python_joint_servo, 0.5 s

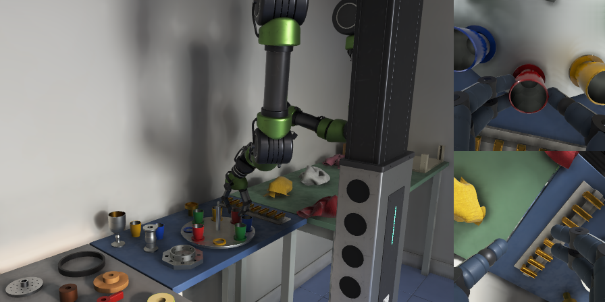R joints 0 -14 117 -30 -76 -130, 413 -278 1003, 0 0 -100, -65 76 0, 47, tips 0 -33 146, 12 31 147, -12 31 147. L joints -43 -1 80 -36 -59 -115, 407 -15 859, -3 1 -100, 99 15 -2, 32, tips 0 26 145, 12 -24 146, -12 -23 147. Torso joints 819. Base. Camera -530 1118 1410, 64 -74 -21, -75 -66 1
right.servo_j([0.006, -0.250, 2.040, -0.528, -1.327, -2.275])
right.gripper.move(0.047)
right.move_thumb(0.000, -0.033, 0.146)
right.move_index(0.012, 0.031, 0.147)
right.move_middle(-0.012, 0.031, 0.147)
left.servo_j([-0.758, -0.015, 1.395, -0.622, -1.027, -2.006])
left.gripper.move(0.032)
left.move_thumb(0.000, 0.026, 0.145)
left.move_index(0.012, -0.024, 0.146)
left.move_middle(-0.012, -0.023, 0.147)
torso.move(0.819)
base.move(0.000, 0.000, 0.000)

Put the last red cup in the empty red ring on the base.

right.move_index(0.012, 0.032, 0.147)
left.servo_j([-0.759, -0.015, 1.397, -0.621, -1.029, -2.007])
left.gripper.move(0.047)
left.move_thumb(0.000, 0.033, 0.145)
left.move_index(0.012, -0.031, 0.147)
left.move_middle(-0.012, -0.032, 0.147)
